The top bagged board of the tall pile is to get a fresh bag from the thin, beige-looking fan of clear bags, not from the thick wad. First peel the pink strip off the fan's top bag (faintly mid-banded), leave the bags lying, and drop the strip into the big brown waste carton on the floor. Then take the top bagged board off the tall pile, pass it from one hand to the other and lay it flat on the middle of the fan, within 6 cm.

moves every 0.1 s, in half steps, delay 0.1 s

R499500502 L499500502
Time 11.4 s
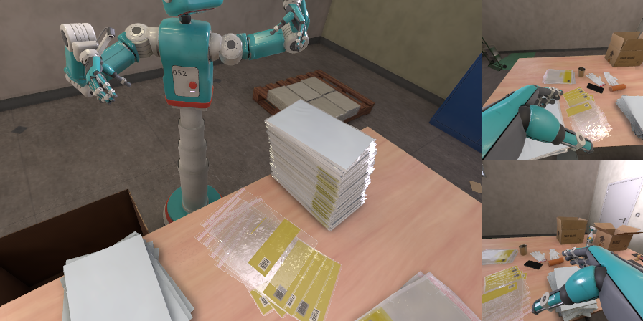C546 R440583379577561483492482402064t510492581i514569582m503570583r492570580l481569568e394608429 L535562423451567445418485555063t510508581i514431582m503430583r492430580l481431568e553580479

hold
Rr500493501l500499501
R497498503i501500500m501500500r500472496l501484505 L497498503
Ri502500500r501461481l504464497
Rm501500500r502467465l505460479
Rm501500500r501484468l503474470
Rr501496482l501492476
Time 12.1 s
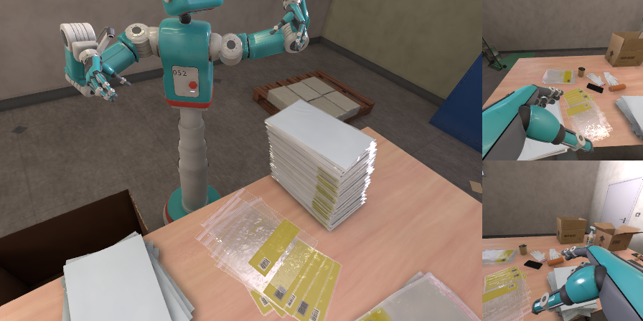C546 R440583379577561483492483402064t510492581i516569582m504570583r493530562l485533565e394608429 L535562423451567445418485555063t510508581i514431582m503430583r492430580l481431568e553579479

Rl500501490
Rl500500497
R501498504499500498500l501500499
R510496505500496494500l500500498
R524490509504488484500e505500496
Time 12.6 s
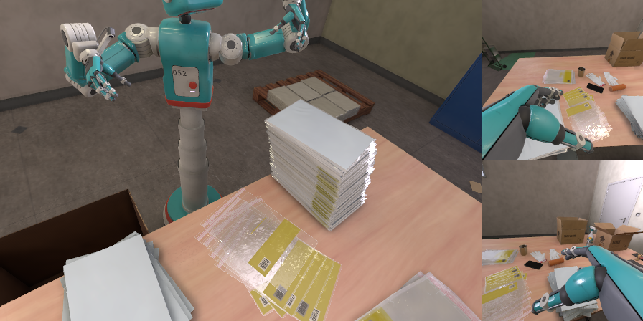C546 R441583379578560483492482402064t510492581i516569582m504570583r494526544l486525541e395608429 L535562423451567445418485555063t510508581i514431582m503430583r492430580l481431568e553579479

R540482515506480473500l500500499e506496494
R554472521512474463500e514494490
R565462528516468451500e517496488
R571452535526464440500e519494488
R570442539535460431500e521496487
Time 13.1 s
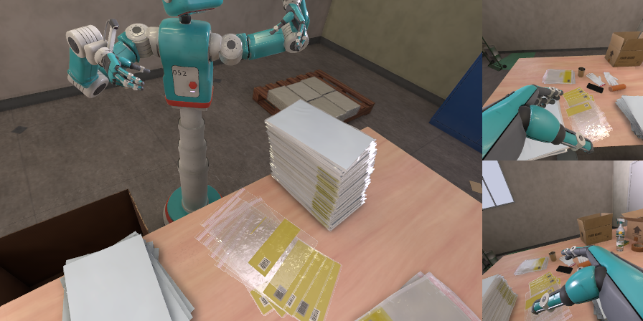C546 R455575385594532507510492401064t510492581i516569582m504570583r494526544l486525540e397607427 L535562423451567445418485555063t510508581i514431582m503430583r492430580l481431568e553579479

R565430541548456423500e526492484
R555424536561454419500e528490483
R542420521576454414500e532486482
R531422499590456412500e535488483
R521434473605458414500e539488484
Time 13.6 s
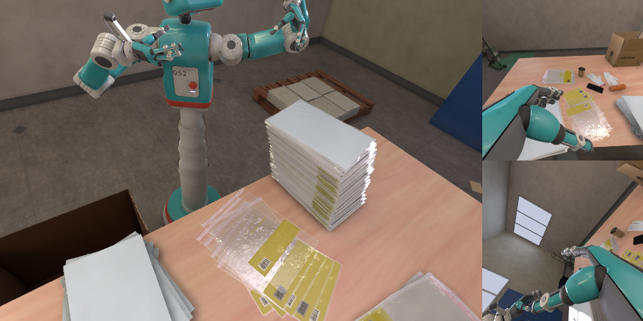C546 R470554392578450538553520418064t510492581i516569582m504570583r494526544l486525540e403604423 L535562423451567445418485555063t510508581i514431582m503430583r492430580l481431568e553579479

R517456447617462418500e538488486
R518486423627470424500
R521524406635478430500
R527564402642488438500e541482490
R531604411643498448500e541484492
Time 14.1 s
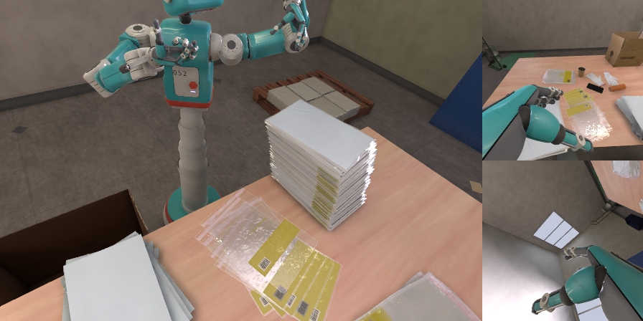C546 R474550371517410460591530472064t510492581i516569582m504570583r494526544l486525540e413600419 L535562423451567445418485555063t510508581i514431582m503430583r492430580l481431568e553579479

R533636431642510459500e540482494
R526656456638520466500e538478495
R516666483638524466500e533484498
R505664503634528453500e527496500
R500648519628536438500e523500499
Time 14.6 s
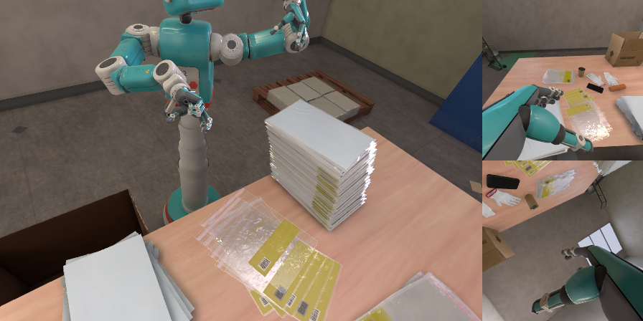C546 R481591356487512401598514489064t510492581i516569582m504570583r494526544l486525540e422596418 L535562423451567445418485555063t510508581i514431582m503430583r492430580l481431568e553579479

R499626530616544435500e519504500
R501602537603548441500e519506500
R502582539589548450500e515508502
R503564539578546460500e517506501
R503548537565542468500e515502500
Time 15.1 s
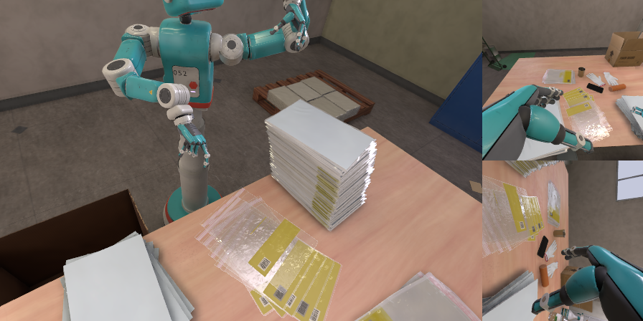C546 R482622365488591461586490449064t510492581i516569582m504570583r494526544l486525540e426597418 L535562423451567445418485555063t510508581i514431582m503430583r492430580l481431568e553579479

R501534531551534476500e509502501
R501524525537526483500e507506502
R501514516524518489500e509504501
R499506511513510494500
hold
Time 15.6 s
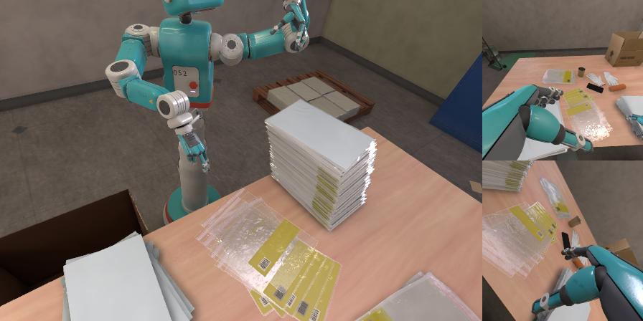C546 R483629372500600499569499427064t510492581i516569582m504570583r494526544l486525540e428598418 L535562423451567445418485555063t510508581i514431582m503430583r492430580l481431568e553579479

hold
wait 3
R495498506
R494496508
hold
hold
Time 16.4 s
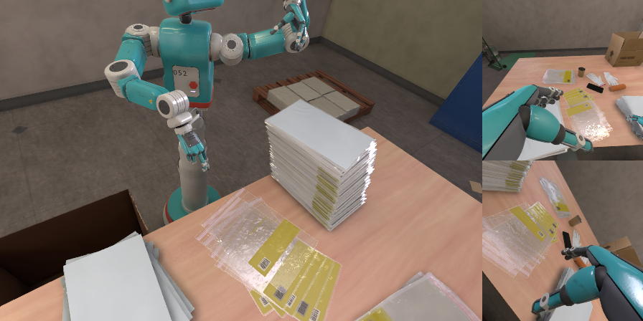C546 R483629373500600500568500427064t510492581i516569582m504570583r494526544l486525540e427598418 L535562423451567445418485555063t510508581i514431582m503430583r492430580l481431568e553579479

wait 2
L496502495499504496500
L494510481497510490500
L488522462497518484500
L483536445496526478500e505516469
L480548433493534471500e507526460
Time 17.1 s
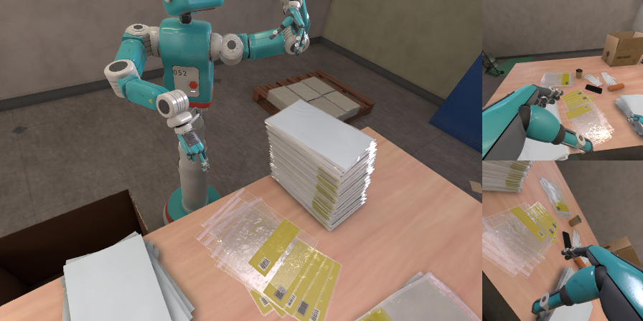C546 R483629373500600500568500427064t510492581i516569582m504570583r494526544l486525540e427598418 L534565419451570448421491561063t510508581i514431582m503430583r492430580l481431568e553580477

L476562428490540466500e507538460
L473574431487546464500e506548465
L471584438484548461500e504554472
Re504504501 L468590449480546460500e501558483
L467594462478544461500e498558494
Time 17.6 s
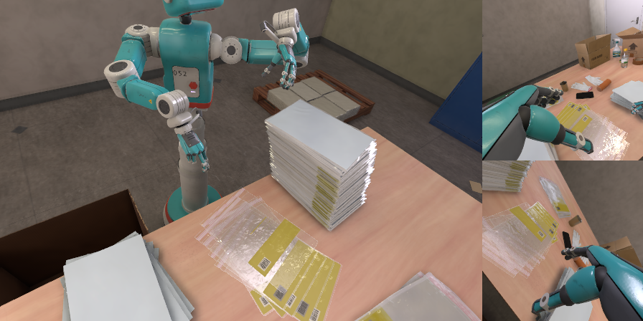C546 R483629373500600500568500427064t510492581i516569582m504570583r494526544l486525540e427598418 L528582400456579458450518585063t510508581i514431582m503430583r492430580l481431568e555591468

L472590477476540463500e495558506
L474582491477536465500e494552514
L480572502476530470500e495542525
L482558510479524473500e496532526
L486544510483518478500e493526519
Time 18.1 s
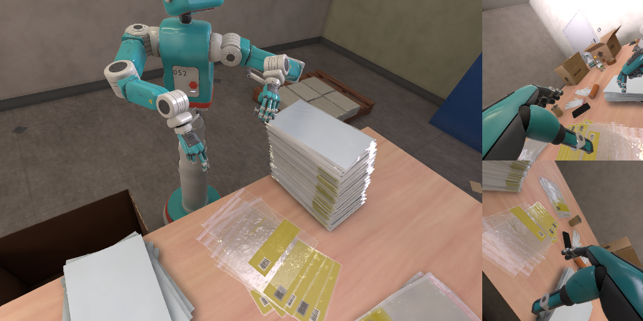C546 R483629373500600500568500427064t510492581i516569582m504570583r494526544l486525540e427598418 L522605394468582453492547588063t510508581i514431582m503430583r492430580l481431568e554606470

L490530509487512483500e493518512
R497500503 L492516509493506490500e499506509
L496506507e501496504
Le502494499
hold
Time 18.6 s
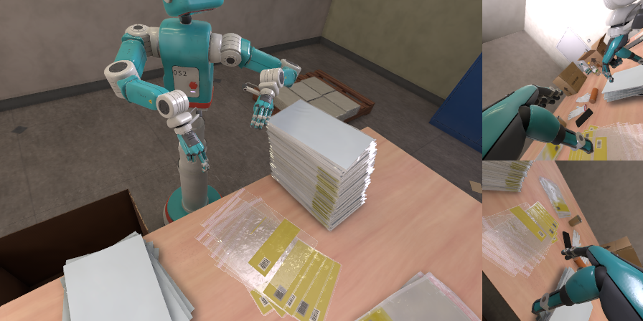C546 R483629373500600500568500427064t510492581i516569582m504570583r494526544l486525540e427598418 L520612395474581448507555583063t510508581i514431582m503430583r492430580l481431568e552611475

hold
hold
hold
L495496506
hold
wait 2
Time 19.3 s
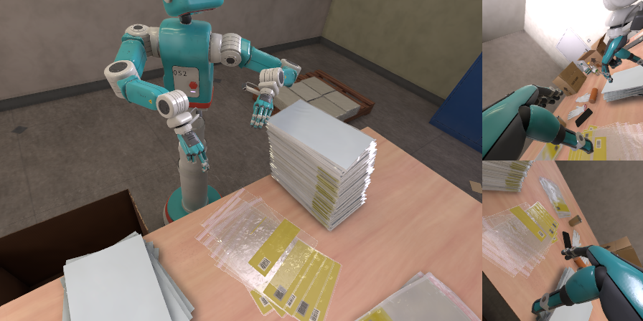C546 R483629373500600500568500427064t510492581i516569582m504570583r494526544l486525540e427598418 L520612396474581448506555583063t510508581i514431582m503430583r492430580l481431568e552610475

hold
Lr500504501l500501500
Li501500500m501500500r500522499l501512504
Lr501540483l503532500
Li502500500m501500500r501536469l505541483
Li501500500r502520467l503529470
Ll501511473
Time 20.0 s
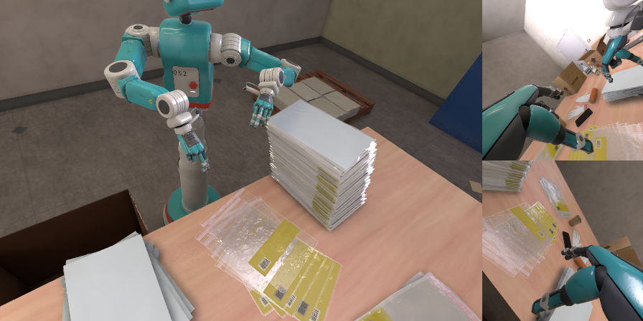C546 R483629373500600500568500427064t510492581i516569582m504570583r494526544l486525540e427598418 L520612396474581448506555583063t510508581i515431582m504430583r493469565l484464567e552610475

Ll500500488
Lr500500497l501500496
Ll501500498
L499504502502498499500
L499516502508494500500e498508492
L498528501514490498500e493520483
